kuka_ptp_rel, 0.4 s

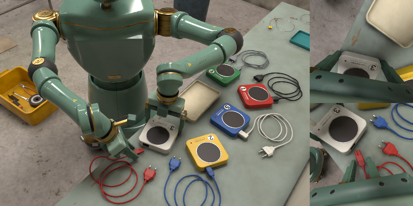R joints 118 -1 -85 41 -95 90 -95, 708 73 19, -2 51 -86, 95 28 15, 30. L joints 131 41 -98 101 132 -104 66, 603 186 19, 8 -4 -100, 44 90 0, 110. Torso joints 77. Camera 1213 80 798, -67 8 -74, 9 100 3

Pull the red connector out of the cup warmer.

R: PTP_REL {A1 3.53, A2 5.98, A3 0.13, A4 4.99, A5 0.72, A6 4.05, A7 -1.01}
R: GRIP(29.7)
L: PTP_REL {A1 0.21, A2 0.48, A3 -0.66, A4 0.78, A5 0.85, A6 -0.40, A7 1.04}
